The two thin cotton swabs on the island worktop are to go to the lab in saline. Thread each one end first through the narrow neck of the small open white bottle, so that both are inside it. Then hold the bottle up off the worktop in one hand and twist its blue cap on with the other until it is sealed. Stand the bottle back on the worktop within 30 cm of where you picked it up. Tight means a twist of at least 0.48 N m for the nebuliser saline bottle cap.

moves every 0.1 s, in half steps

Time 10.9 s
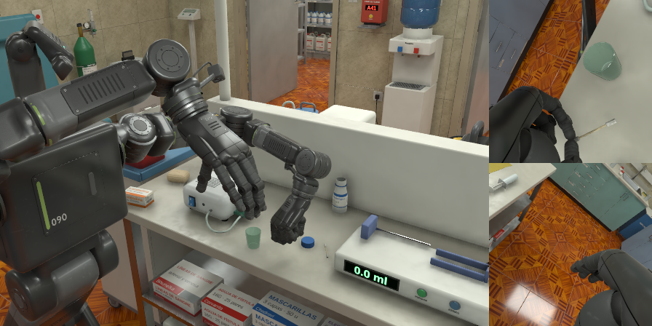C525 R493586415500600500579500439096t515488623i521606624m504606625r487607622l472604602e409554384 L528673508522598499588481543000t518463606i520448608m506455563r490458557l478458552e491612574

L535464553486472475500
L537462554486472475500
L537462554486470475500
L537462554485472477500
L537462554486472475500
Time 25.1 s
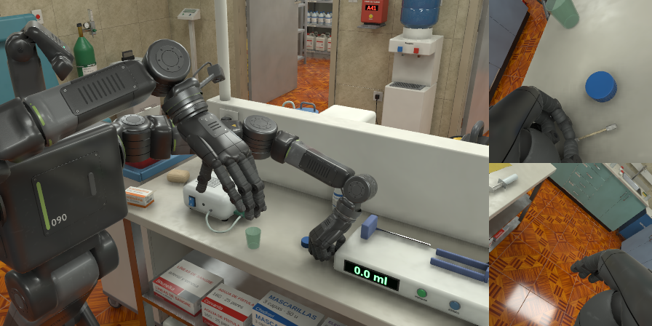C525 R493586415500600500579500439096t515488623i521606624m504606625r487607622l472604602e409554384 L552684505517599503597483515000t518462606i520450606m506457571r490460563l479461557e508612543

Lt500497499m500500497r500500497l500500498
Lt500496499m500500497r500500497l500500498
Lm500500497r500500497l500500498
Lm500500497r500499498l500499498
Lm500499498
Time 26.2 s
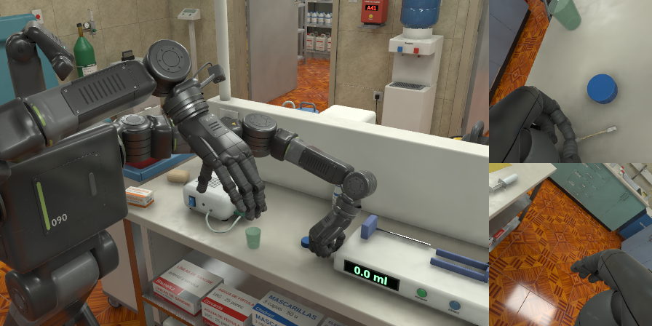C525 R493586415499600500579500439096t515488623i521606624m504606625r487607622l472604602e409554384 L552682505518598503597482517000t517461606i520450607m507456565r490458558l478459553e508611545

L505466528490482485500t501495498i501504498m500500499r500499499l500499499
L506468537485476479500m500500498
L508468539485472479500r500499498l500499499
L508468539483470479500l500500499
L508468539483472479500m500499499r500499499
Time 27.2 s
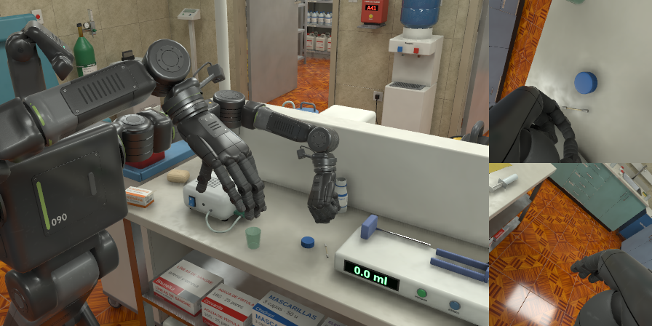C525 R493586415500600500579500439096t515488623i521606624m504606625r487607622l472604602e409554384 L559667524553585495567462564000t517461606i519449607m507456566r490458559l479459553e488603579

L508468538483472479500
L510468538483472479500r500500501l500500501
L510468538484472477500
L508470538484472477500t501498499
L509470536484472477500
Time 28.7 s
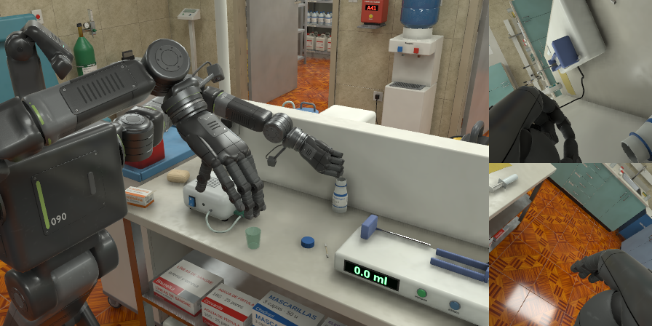C525 R493586415500600500579500439096t515488623i521606624m504606625r487607622l472604602e409553384 L570642555587542525479486597000t517461606i519449607m507456568r490458560l478460555e457595598

L511478528486478482500e476560510
Re503500505 L514484533488478482500e478572504
L513490537488478484500
L512498532491484487500
L510500524494490492500
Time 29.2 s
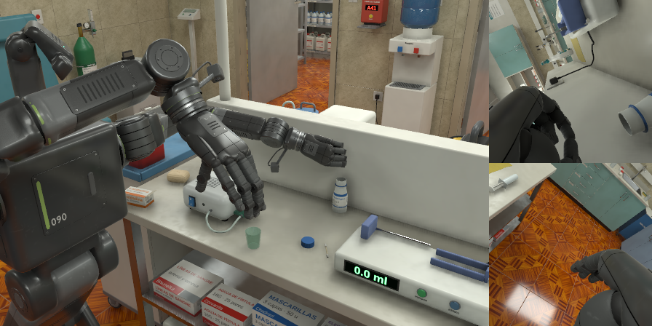C525 R493586415500600500579500439096t515488623i521606624m504606625r487607622l472604602e409553384 L573640564587533536462500593000t517461606i519449607m507456568r490458560l478460555e452612599

hold
L499498502501498498500
L498498499
hold
hold
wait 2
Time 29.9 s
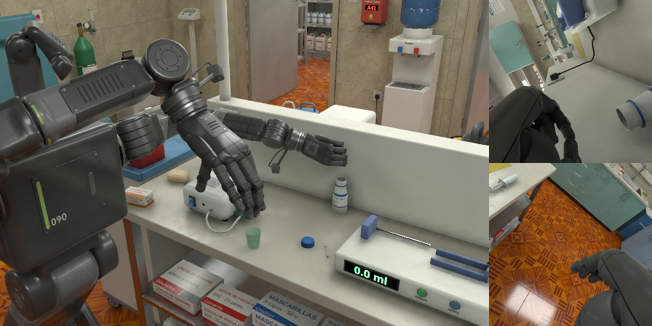C525 R493586415500600500579500439096t515488623i521606624m504606625r487607622l472604602e409553384 L573640565587532537461500592000t517461606i519449607m507456568r490458560l478460555e451614599

L501496496
hold
hold
hold
L492488483503506505500i500501500
L484480467507514512500t500501499i500497500m500500502r500500502l500500501
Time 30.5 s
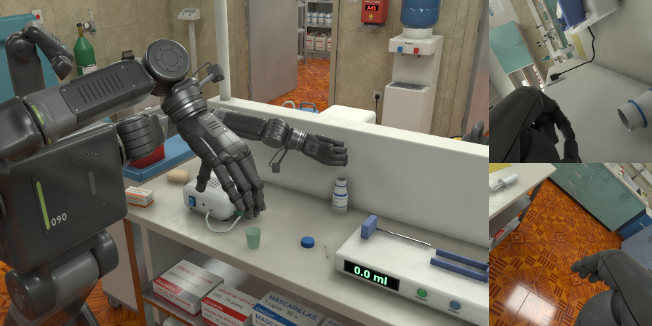C525 R493586415500600500579500439096t515488623i521606624m504606625r487607622l472604602e409553384 L574640565587533537461500592000t517461606i519449607m507456568r490458560l478460555e452612599

Re503500503 L481488455512520518500t500505501i499491501m500500505l500500503e518412501
L484502454514524518500t500507501i499490500e522414494
L486512461512524518500t500505501i499492501m499500504r500500502e524428490
L489518466512524518500t500502500r500500502l500500501e526456488
L490522470511522520500r500500502e519486493
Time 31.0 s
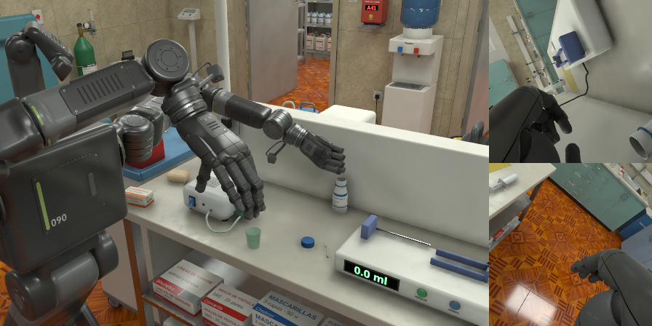C525 R493586415500600500579500439096t515488623i521606624m504606625r487607622l472604602e409554384 L570640554587544523482485597005t517467607i518438608m506457574r490458563l478460558e457593598

L487524465513526520500m500500501e518510495
L485526463515528523500r500501501l501501501
L485524463515530523500r500501501
L486526461515530523500
L486524461515528523500r500501501l500500501
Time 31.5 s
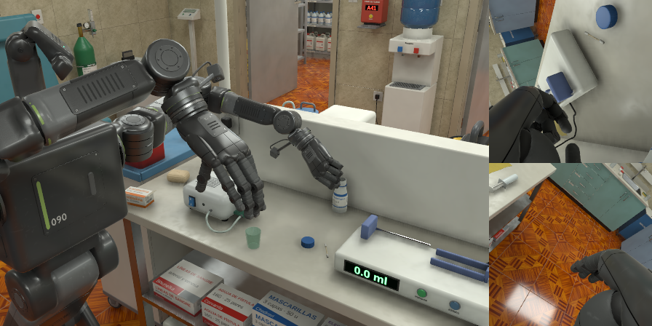C525 R493586415500600500579500439096t515488623i521606624m504606625r487607622l472604602e409554384 L566648545581558508510473596005t517467607i518438608m506457574r490459565l479461559e463596596

L485524463515528523500
L485526463515530523500
L487526463515528523500
L488526461515528523500
L488526461515528523500
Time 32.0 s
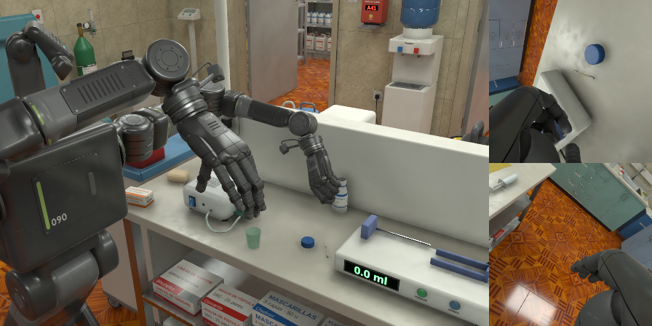C525 R493586415500600500579500439096t515488623i521606624m504606625r487607622l472604602e409554384 L563655536570571498537466587005t517467607i518438608m506457574r490460566l478461560e474599590

L488526461515528523500
L487526463515528523500
L487526463515528523500
L488526461515528523500
L488526459515528523500
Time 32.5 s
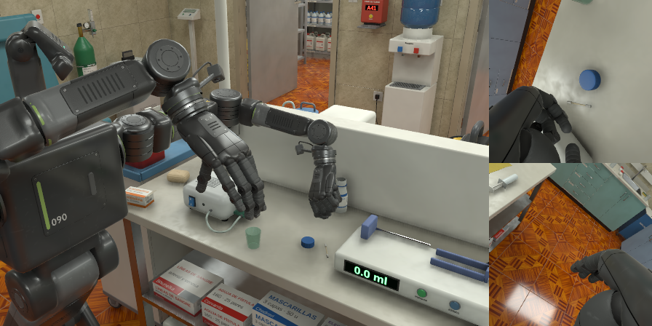C525 R493586415500600500579500439096t515488623i521606624m504606625r487607622l472604602e409554384 L559664526551586492566467567005t517467607i518438608m506457574r490460566l478461560e487603580

L488526461515528521500
L488526461515530521500
L488526461515528523500
L488526461515528523500
L488526461515528521500
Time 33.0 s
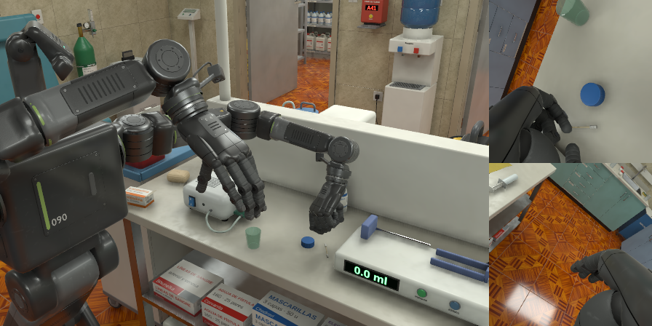C525 R493586415500600500579500439096t515488623i521606624m504606625r487607622l472604602e409554384 L556671516531595493586475544005t517467607i518438608m506457574r490460566l478461560e499607564

L488526461515528521500e540512424
L488526461515528521500e537508419
L487522465513526520500
L488518470512522518500
L490512476509516513500
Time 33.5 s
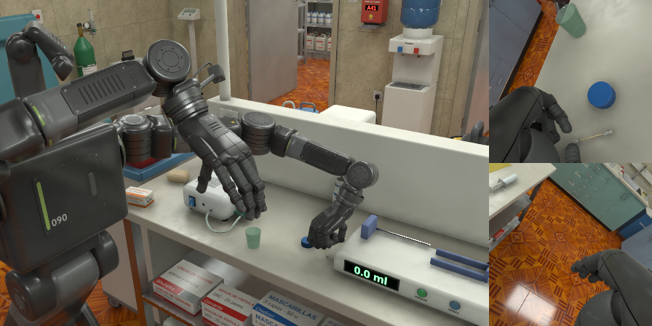C525 R493586415500600500579500439096t515488623i521606624m504606625r487607622l472604602e409554384 L553678508514599498597487521005t517467607i518438608m506457574r490460566l478461560e508611545

L494506484506510508500
L496502493
hold
hold
hold
hold
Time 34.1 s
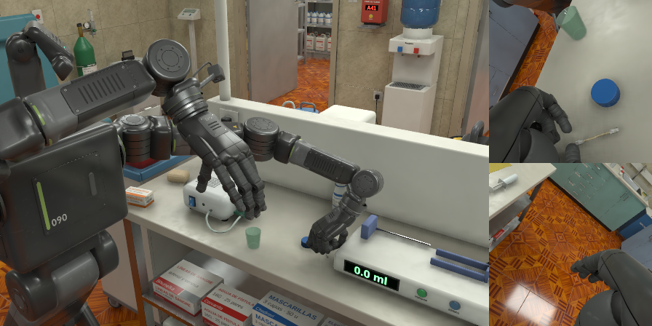C525 R493586415500600500579500439096t515488623i521606624m504606625r487607622l472604602e409553384 L552680505509600501598491515005t517467607i518438608m506457574r490460566l478461560e509612540

hold
hold
L496498501
hold
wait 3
L498502499
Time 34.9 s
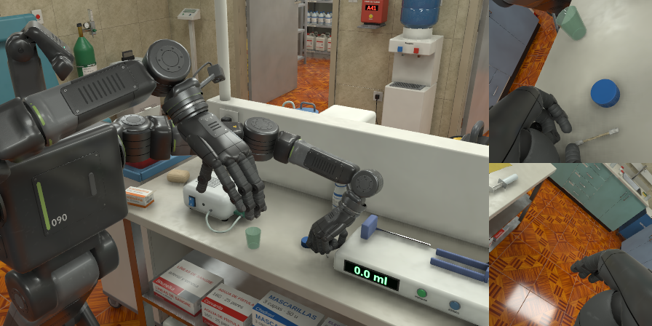C525 R493586415500600500579500439096t515488623i521606624m504606625r487607622l472604602e409554384 L552680505509600501598491515005t517467607i518438608m506457574r490460566l478461560e509612541

L498506499
L496510499
L496510499500502500500
L498496499500500500500
hold
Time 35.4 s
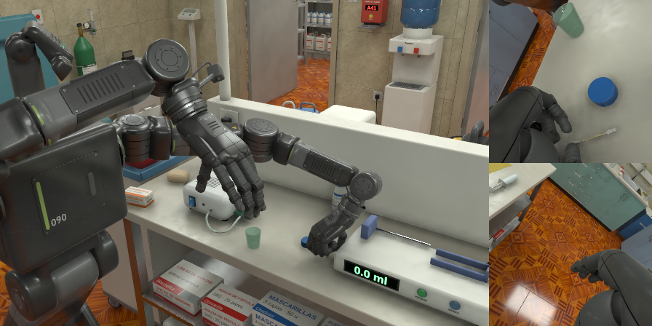C525 R493586415500600500579500439096t515488623i521606624m504606625r487607622l472604602e409554384 L552681505509600501598491515005t518467607i518438608m506457574r490460566l478461560e509613540

hold
L496498499
hold
hold
L496498499500502500500
L496498499494500500500
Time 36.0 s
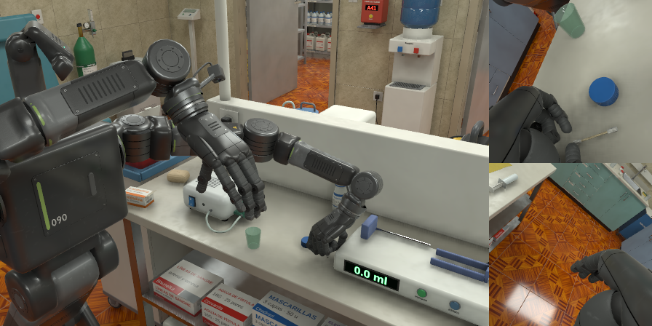C525 R493586415500600500579500439096t515488623i521606624m504606625r487607622l472604602e409554384 L552681505509600501598491515005t518467607i518438608m506457574r490460566l478461560e509613540

L496500499484498498500
L498502501478496498500
L498504501478496498500
L496504499484498500500
L496508499
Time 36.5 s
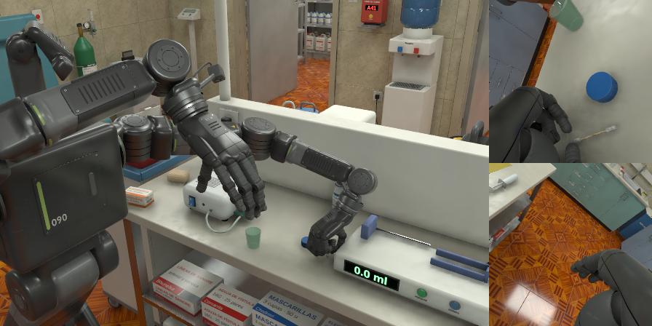C525 R493586415500600500579500439096t515488623i521606624m504606625r487607622l472604602e409554384 L552682505510599487598492519005t518467607i518438608m506457574r490460566l478461560e507614546

L496508499
L496510499
L496510499
L498496499
Li499500501
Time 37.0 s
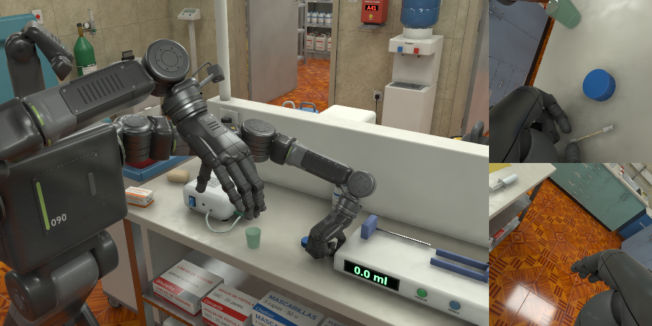C525 R493586415500600500579500439096t515488623i521606624m504606625r487607622l472604602e409554384 L552684504510598485598493519005t518467607i518439607m506457574r490460566l478461560e507615546

hold
hold
L496498501
hold
Lt500499500i500501500
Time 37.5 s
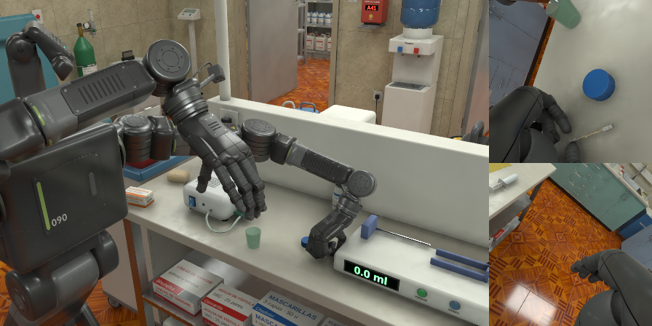C525 R493586415500600500579500439096t515488623i521606624m504606625r487607622l472604602e409554384 L552684505510598485598493519005t517467607i518438608m506457574r490460566l478461560e507615546

Lt500495500i501505500
hold
Li500505500
Li500505500
Li500505500
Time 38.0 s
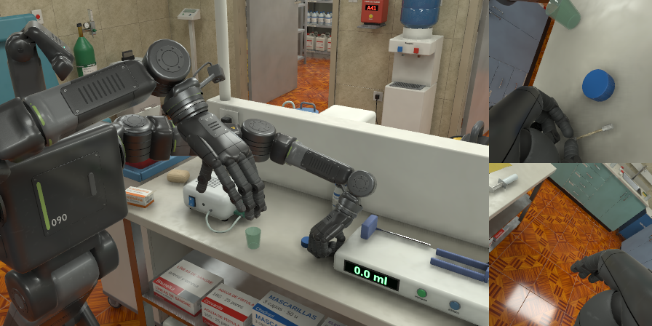C525 R493586415500600500579500439096t515488623i521606624m504606625r487607622l472604602e409554384 L552684505510598485598493519000t518462607i519445608m506457574r490460566l478461560e507615546

Lt500499500i501505500
Lt500497500i500501500
Lt500498498i500502498m500500499l501500499
Lt501496497i501504497m500500497r500500497l501500498
Ll501500497
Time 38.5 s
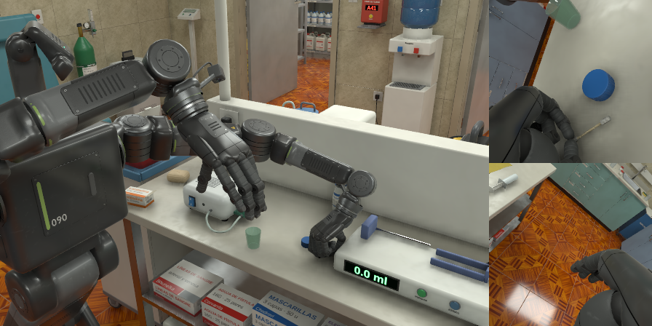C525 R493586415500600500579500439096t515488623i521606624m504606625r487607622l472604602e409554384 L552684505510598485598493519000t517462607i519447608m506457573r490460565l479461559e507615546

Lt501495497m500500497r500500497
Lm500500497r500500497l500500498
L498500499m500500497r500500497l500500498
Lm500500497r500500497l500500498
Lm500500497r500500497l500499498
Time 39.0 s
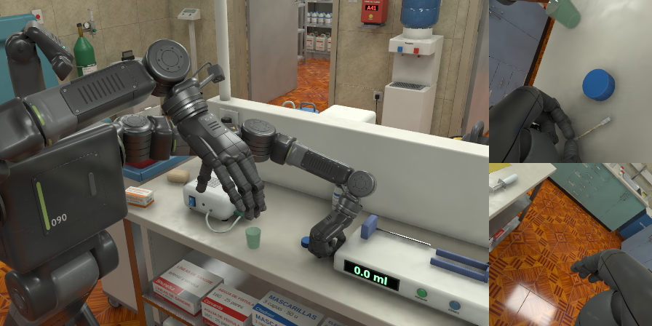C525 R493586415500600500579500439096t515488623i521606624m504606625r487607622l472604602e409554384 L552684504510598485598493519000t518463606i520447607m506457568r490460561l479460555e507615546

L498498499
Lm500500497r500499498l500499498
hold
hold
L498486501i500504499m500499498r500499498l500499498
L498472506499496498500
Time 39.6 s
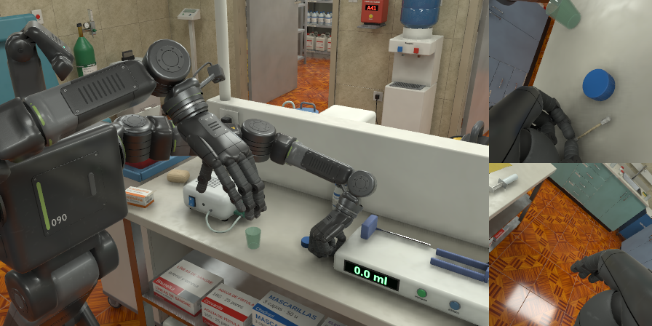C525 R493586415500600500579500439096t515488623i521606624m504606625r487607622l472604602e409554384 L552684505510598485598493519000t518462606i519448607m506456564r490459557l478459552e507615546

L500466515494488490500
L503468526490482483500t500496499i501504498m500499499r499498499
L505468535487476478500m500499500
L506470539487472478500
L506470539487472478500
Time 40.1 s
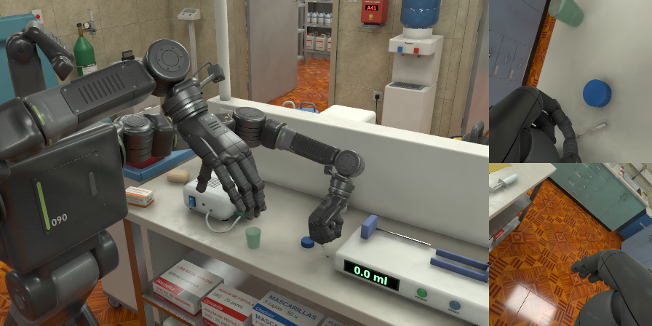C525 R493586415500600500579500439096t515488623i521606624m504606625r487607622l472604602e409553384 L554677510524595481593483533000t518460606i520449607m506455563r490457556l478458551e500610562

L506470537488472476500
L507468535486472475500i500504498
L506470537486472475500t500498499i500502499m500500501r500500501l500500501
L506470537486472475500t500499499i500501499m500501503r500501502l501501502
L509470536488472476500r500501503l501501503
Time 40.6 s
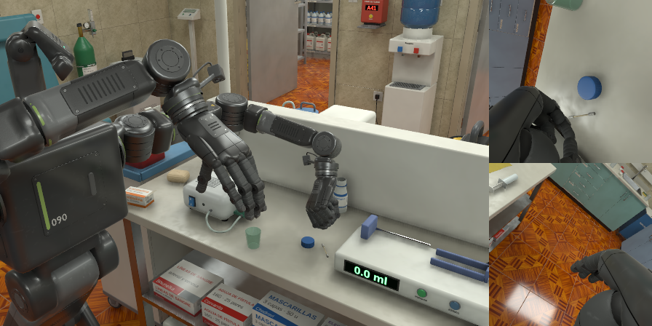C525 R493586415500600500579500439096t515488623i521606624m504606625r487607622l472604602e409554384 L557669521551584480574469560000t517460606i519449607m506455564r490458557l478458552e488604579

L509470536488470476500m500501503r500501503l501501502
L507472535486470475500m500500502l500501502
L507472535486472475500m500500502
L509470536488472476500r500500501
L509472536487472478500l501500500
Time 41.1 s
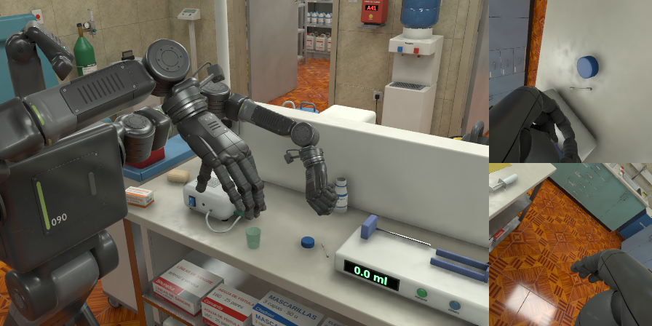C525 R493586415500600500579500439096t515488623i521606624m504606625r487607622l472604602e409554384 L561662529570570486551464578000t517461606i519449607m506456567r490459560l478460555e475598589

L509472536486472475500
L509472534486472475500
L509472534488472476500e461494520
L510472532488472476500e464494517
L510470532488472476500
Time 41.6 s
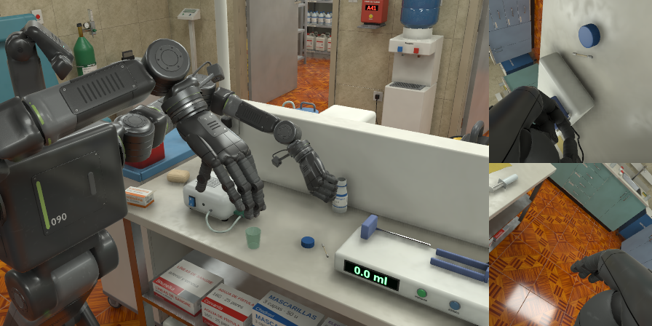C525 R493586415500600500579500439096t515488623i521606624m504606625r487607622l472604602e409553384 L565654540586551501519467592000t517461606i519449607m506456567r490459560l479460555e465594595

L510472532488472476500
L512472532488472476500
L512472530488472476500
L510472530488472476500e509434484
L512472526488472476500e513450483
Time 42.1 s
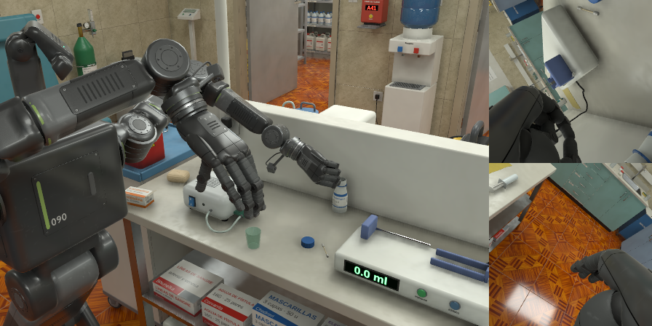C525 R493586415500600500579500439096t515488623i521606624m504606625r487607622l472604602e409554384 L568647550592534518489477597000t517461606i519449607m506456567r490459560l479460555e462583594

L513472528488472476500e509474488
L514472533486472475500
L513472535488472476500
L515478537490474476500
L515488537491476481500
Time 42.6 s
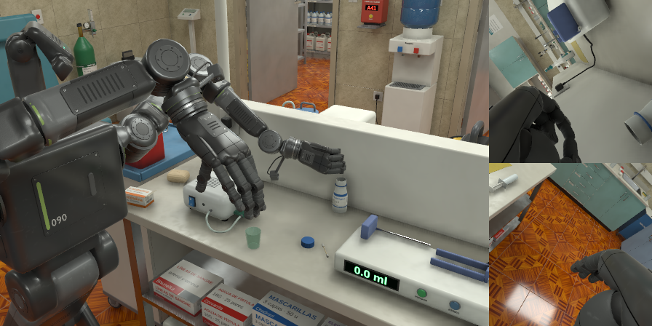C525 R493586415500600500579500439096t515488623i521606624m504606625r487607622l472604602e409554384 L572640559591518538463492593000t517461606i519449607m506456567r490459560l479460555e464580592

L514496533492482485500
L510500525495488488500
L505500514498492493500
Li500502499
hold
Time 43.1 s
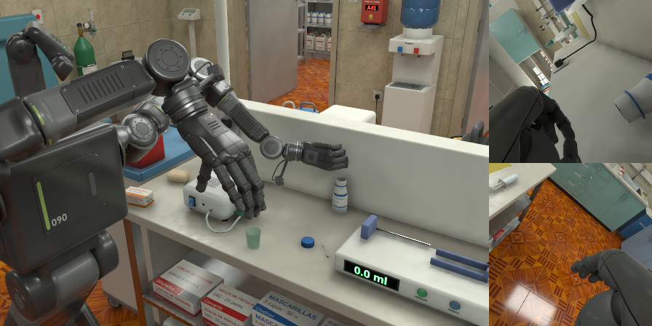C525 R493586415500600500579500439096t515488623i521606624m504606625r487607622l472604602e409554384 L574640566587512547453500588000t517461606i519449607m506456567r490459560l479460555e466582592

hold
hold
L501498498
hold
L501498496
hold
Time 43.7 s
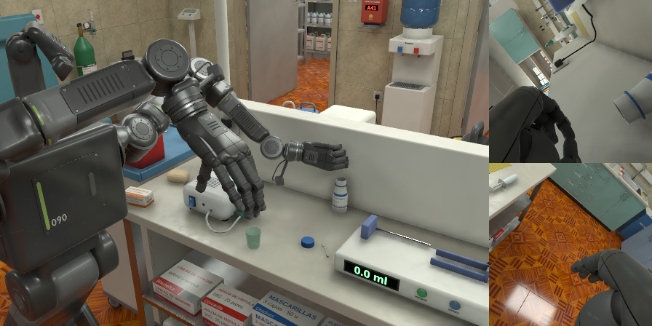C525 R493586415500600500579500439096t515488623i521606624m504606625r487607622l472604602e409554384 L574640566588512547453500588000t517461606i519449607m506456567r490459560l479460555e466583592

hold
hold
L494504490502506507500m500500501l500500501
L490510483506514514500t501501500i500497500m500500502r500500502l500500502
L487514473509520521500t500505501i499492501m500500505r500500503l501502503
